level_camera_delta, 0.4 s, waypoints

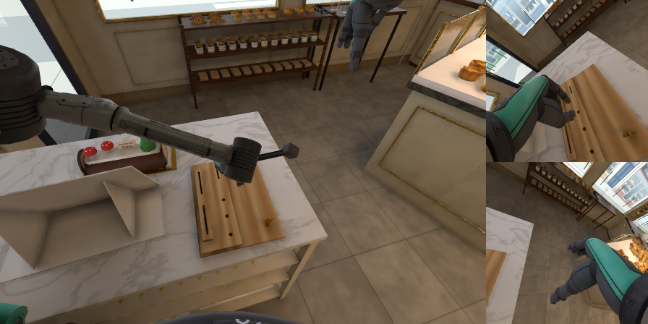R 222 187 485, 0 100 0, 12 0 99, 96, tips 15 -12 123, 21 106 124, 4 106 125, -13 107 122, -28 104 102. L -15 462 369, 0 100 5, 27 5 -96, 7, tips 15 -31 124, 16 -62 125, 6 -44 74, -10 -40 66, -21 -39 60. Base. Camera 627, 0 74 68, 100 0 0

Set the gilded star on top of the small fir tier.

R500501500500500500500 L570550450494504499501t500500500i500500500m500500500r500500500l500500500 B500500500
